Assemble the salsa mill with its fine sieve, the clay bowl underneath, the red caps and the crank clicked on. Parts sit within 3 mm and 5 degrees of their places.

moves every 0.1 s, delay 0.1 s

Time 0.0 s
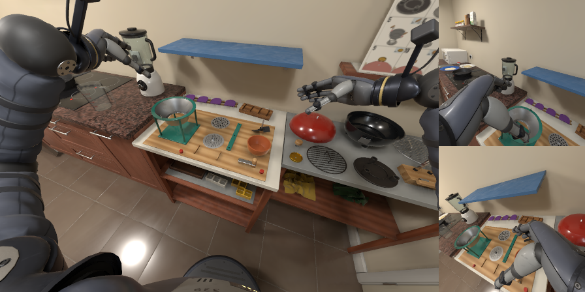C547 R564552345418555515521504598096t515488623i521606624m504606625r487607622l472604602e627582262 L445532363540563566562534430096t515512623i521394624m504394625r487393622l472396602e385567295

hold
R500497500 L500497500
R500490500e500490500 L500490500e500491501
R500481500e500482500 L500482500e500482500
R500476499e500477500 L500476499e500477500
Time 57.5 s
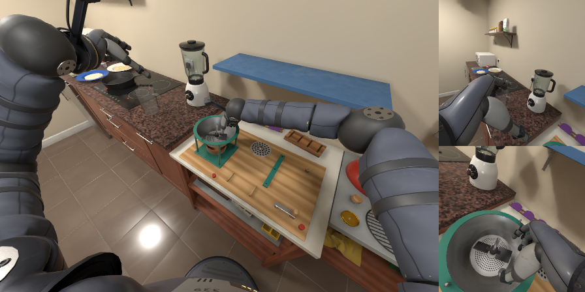C547 R509609381474596508524498597046t515505622i514590626m506543574r490541566l478539559e577548306 L445533363540563566562534430096t515512623i521394624m504394625r487393622l472396602e385567294

R538493481500482496500t501510486i501489482e545489482
R538500481500482496500t501510492i502491485e541492481
R538505482500482495500t500503497i501492493
R538511483500482495500t500504499i500496498
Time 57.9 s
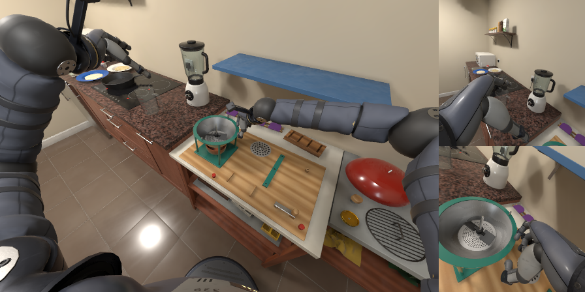C547 R525607373479598503498496600027t516519607i516577608m506543574r490541566l478539559e596543299 L445533363540563566562534430096t515512623i521394624m504394625r487393622l472396602e385567295

R537515485500482496500t500500499i500499500
R536520486500482496500t500503500i500498500m500500499r500500499
R535523488501482496500t500501500i500499500m500501500r500499500e522506483
R533525489501482495500i500497499e519507484
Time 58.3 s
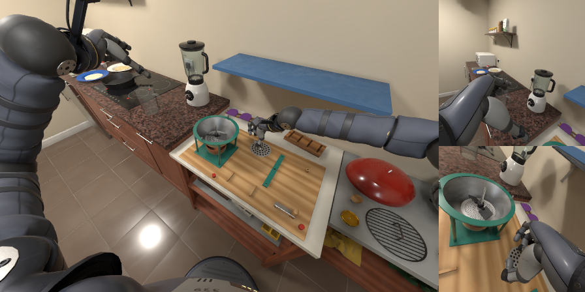C547 R541614366485599499471497596023t516521606i516573607m506543574r490541566l478539559e610546290 L444532363540563566562534430096t515512623i521394624m504394625r487393622l472396602e385567295

R531526489501483495500i500499500m500500501
R530528490500483495500t500502500i500497500m500499500
R531530490500482495500t500500501i500501500
R530530490501481495500t500499500i500501500
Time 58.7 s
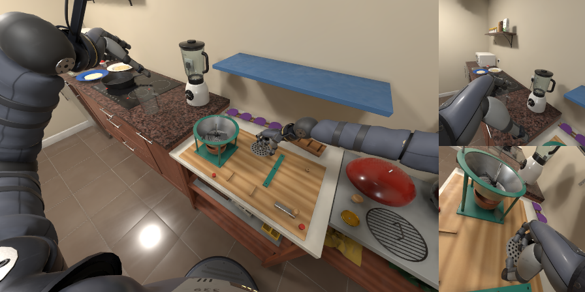C547 R555625362492600497448499585020t516522606i517571607m506543574r490540566l478539559e617550284 L445532363540563566562534430096t515512623i521394624m504394625r487393622l472396602e385566295

R529530491501482496500
R528530491501482496500
R526528491501483496500
R522522493501487496500
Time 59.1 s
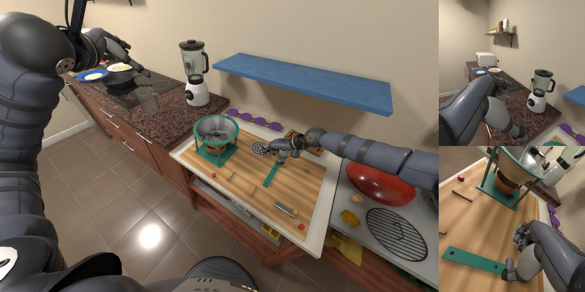C547 R568638358499600497428501569022t516521606i517572607m506543574r490540566l478539559e621561279 L445532363540563566562534430096t515512623i521394624m504394625r487393622l472396602e385566295

R515516495501490497500
R508508497
R503502499500498499500
R500500500
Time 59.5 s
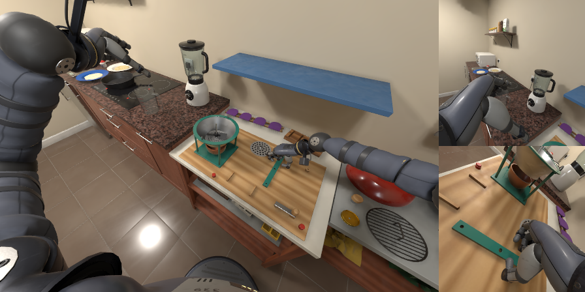C547 R573644356502600498420503560022t516521606i517572607m506543574r490540566l478539559e622566277 L445532363540563566562534430096t515512623i521394624m504394625r487393622l472396602e385566295

hold
R500501500
R499507500e498501501
R499514500e496504503
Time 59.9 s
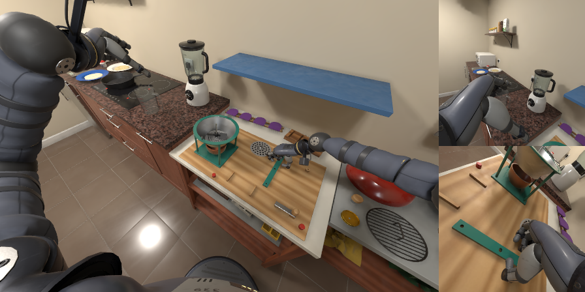C547 R573644356503600498420504560022t516521606i517572607m506543574r490540566l478539559e622567277 L445532363540563566562534430096t515512623i521394624m504394625r487393622l472396602e385566295

R499517500500501500500
R500517500
R500515500
R500512500
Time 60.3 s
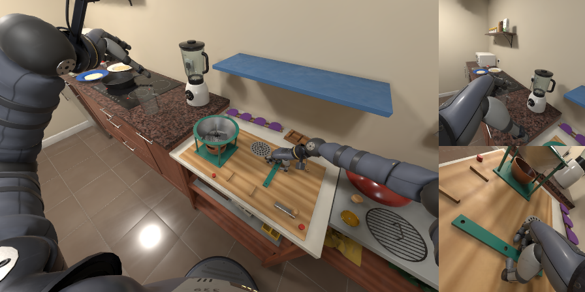C547 R573652356503600498421504561022t516521606i517572607m506543574r490540566l478539559e620570278 L445532363540563566562534430096t515512623i521394624m504394625r487393622l472396602e385567295

R500507500
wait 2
Ri499501501
Rt501504500i500497501
Rt501505500i500496501
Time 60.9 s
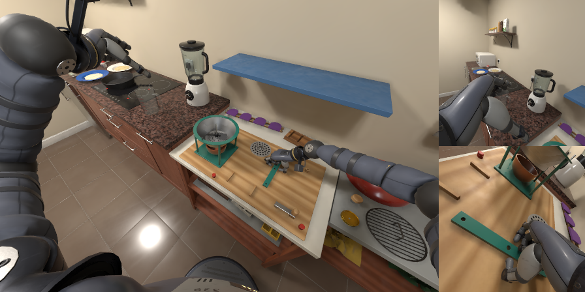C547 R573654356503600498421503561022t516521606i517572606m506543574r490540566l478539559e619572279 L445532363540563566562534430096t515512623i521394624m504394625r487393622l472396602e385567295

hold
Rt500503500i500496501
Rt499497500i500496501
Ri501496501
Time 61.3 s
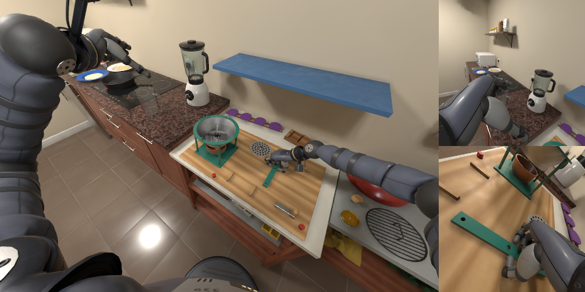C547 R573654356503600498421503561016t517525606i517568607m506543574r490540566l478539559e619572278 L445532363540563566562534430096t515512623i521394624m504394625r487393622l472396602e385567295

Rt500497500i501495500
hold
Ri500495500
hold
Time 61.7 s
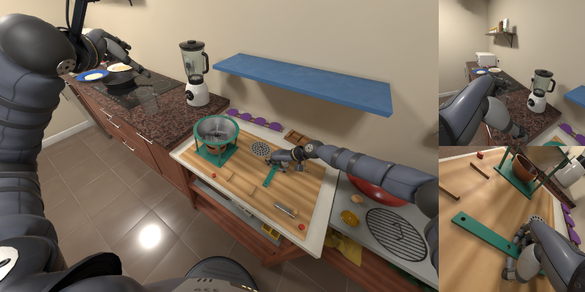C547 R573654356503600498421503561017t517522606i518564607m506543574r490540566l478539559e619572278 L445532363540563566562534430096t515512623i521394624m504394625r487393622l472396602e385567295

Ri500496501
Ri501495500m500501501
Rt500502499i500499499m500501500
Rt501506499i501496498m500500498r500501498l501500499
Rt501510498i501493496m500500497r500500497l501500497
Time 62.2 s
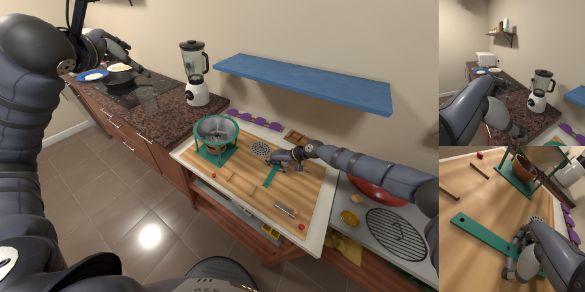C547 R573654356503600498421503561015t517523606i518560607m507544574r490540566l478539559e619572279 L445532363540563566562534430096t515512623i521394624m504394625r487393622l472396602e385567295

Rt501510497i502491495m500500497r500500497
Ri502490495m500500497r500500497l501500497
Rt500510496i502487494m500500497r500500497
Rm500500497r500500497l501501498
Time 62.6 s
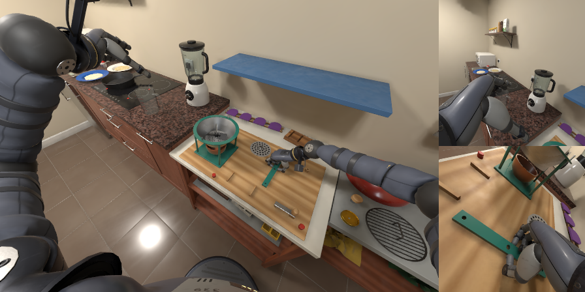C547 R573654356503600498421503561011t518527607i518562607m507544570r490540562l479539556e619572279 L445532363540563566562534430096t515512623i521394624m504394625r487393622l472396602e385567295

Ri502487494m500500497r500500497l500500498
hold
Rm500500497r500501497l500501498
hold
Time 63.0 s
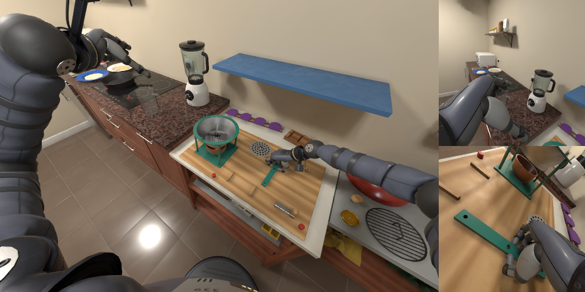C547 R573654356503600498420503561010t518528607i518562608m507544567r490540559l479539553e619572279 L445532363540563566562534430096t515512623i521394624m504394625r487393622l472396602e385567295

hold
R500497499m500501498r500501499l500501499
R500489500
R497478502i503485493r500501499
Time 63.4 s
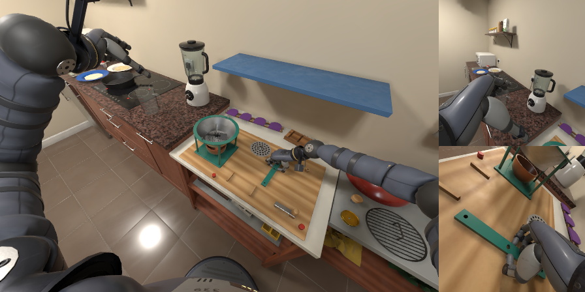C547 R573654356503600498420504560010t518528607i518563608m507544564r490541557l479541552e620571278 L445532363540563566562534430096t515512623i521394624m504394625r487393622l472396602e385567295

R493469504e502480504
R485461508
R478457512i502486492r499502499
R472457514
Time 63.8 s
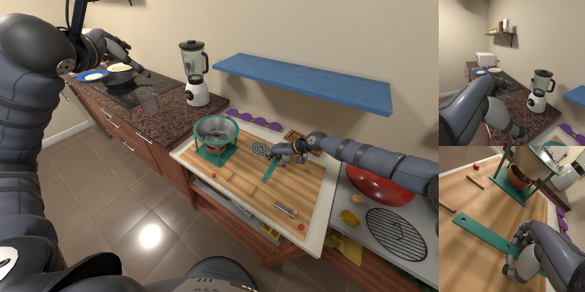C547 R570642358503600498421503561011t518528607i519562609m507545563r490542556l478541551e620564280 L444532363540563566562534430096t515512623i521394624m504394625r487393622l472396602e385567295

R469459515
R466462516
R464464517e478480521
R461467518e474482522
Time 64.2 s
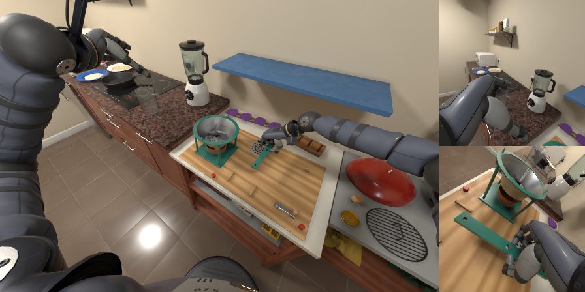C547 R557624364503600498420504561011t518528608i518562609m507545563r490543556l478542551e615556286 L445532363540563566562534430096t515512623i521394624m504394625r487393622l472396602e385567295

R459470518e470484523
R457475518e468488521
R456477520e463491522
R454481520t498509494e459493521
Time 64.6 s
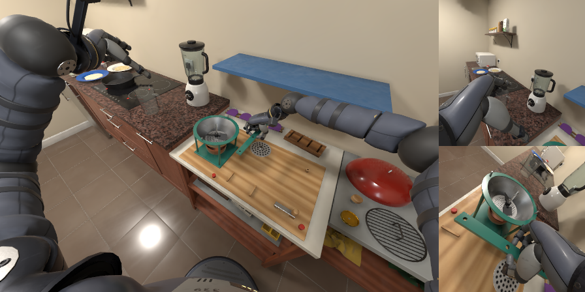C547 R540612372503600498420504561011t518528608i518562609m507545563r490543556l478542551e602550296 L445533363540563566562534430096t515512623i521394624m504394625r487393622l472396602e385567295

R453484520e456495519
R452489520e451499518
R453493521e446503516
R455497520e444505512
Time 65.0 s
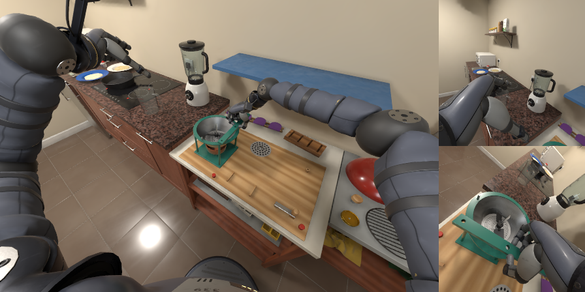C547 R520605381503600497420504561011t517528607i518562609m507545563r490543556l478542551e583548304 L445532363540563566562534430096t515512623i521394624m504394625r487393622l472396602e385567295

R460500518501501500500e446510508
R470502515e454513504
R480503510
R491503505
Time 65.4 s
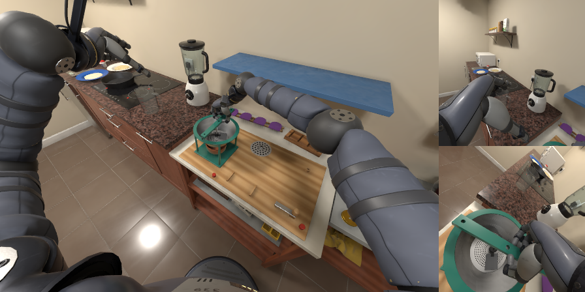C547 R503604388503600498421504561011t517528607i518562609m507545563r490543556l478542551e560551308 L445532363540563566562534430096t515512623i521394624m504394625r487393622l472396602e385566295

R497501501
hold
hold
R502499499498500503500
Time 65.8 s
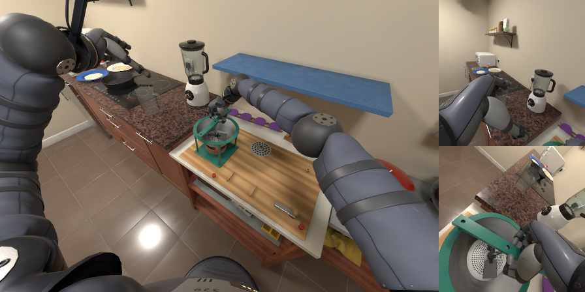C547 R500606390503600498421504561011t517528607i518562609m507545563r490543556l478542551e555553308 L445532363540563566562534430096t515512623i521394624m504394625r487393622l472396602e385567295

R503499497496500505500
R503501497496500504500
R502503498498500503500
R501504499
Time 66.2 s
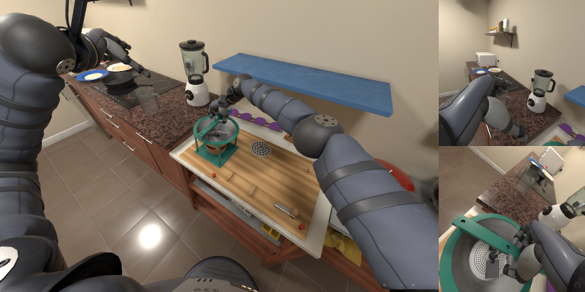C547 R501606389498600494421502561011t517528607i518562609m507545563r490543556l478542551e555554308 L445532363540563566562534430096t515512623i521394624m504394625r487393622l472396602e385566295

R500505500499500500500
R500505500
R499504500500500500500
R500503501
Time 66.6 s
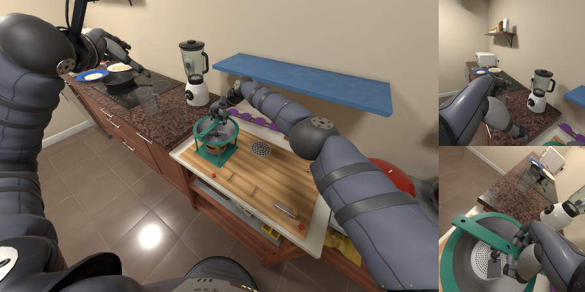C547 R501608389497600492421502561011t517528607i518562609m507545563r490543556l478542551e554555308 L445532363540563566562534430096t515512623i521394624m504394625r487393622l472396602e385567295

R501504500
R500504499
R500504500
hold
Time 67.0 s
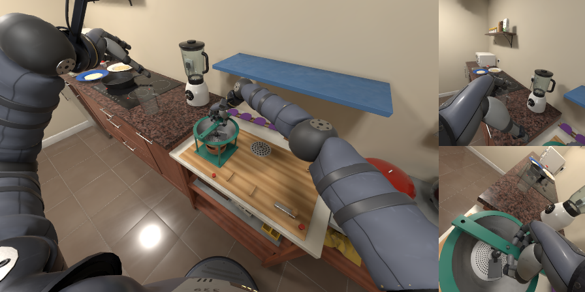C547 R501610389497600493421502561011t516528607i518562609m507545563r490543556l478542551e554556308 L445532363540563566562534430096t515512623i521394624m504394625r487393622l472396602e385567295

hold
hold
hold
R501502499
R500506499
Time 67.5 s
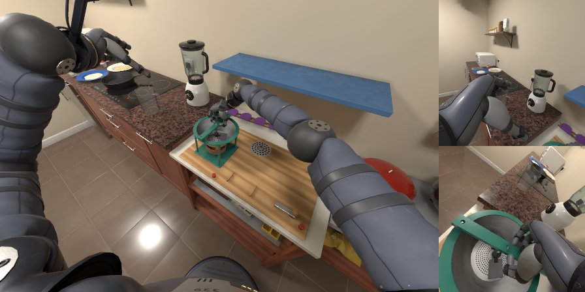C547 R501610389497600493421502561011t516528607i518562609m507545563r490543556l478542551e554557307 L445532363540563566562534430096t515512623i521394624m504394625r487393622l472396602e385567295

R500508500499500500500
R500506500
R500503500t499508495i503485491
hold
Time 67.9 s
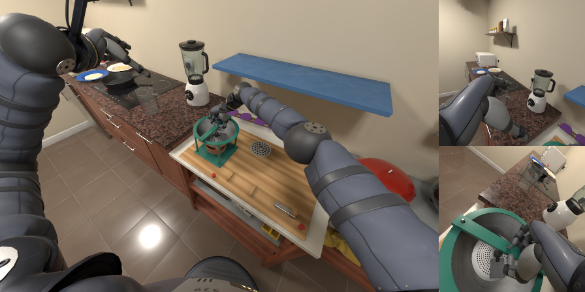C547 R501613389497600492421502561011t516528607i518562609m507545563r490543556l478542551e552558307 L445532363540563566562534430096t515512623i521394624m504394625r487393622l472396602e385566295

hold
hold
Rt499508496i502489494
Rt499505500i501492500
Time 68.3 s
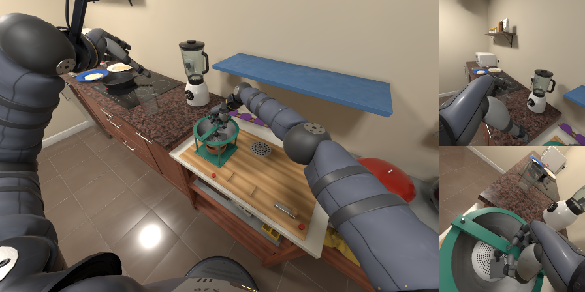C547 R501613389497600492421502561011t516528607i518562609m507545563r490543556l478542551e552559307 L445532363540563566562534430096t515512623i521394624m504394625r487393622l472396602e385567295

Rt501496510i499507513m500500503r500499502
Rt497477517i496530517m500499507r500497503l500499501
Rt495465513i497542509m500499509r500497506l501498505
Rt500472505i500531500m500499508r500499505l500499505
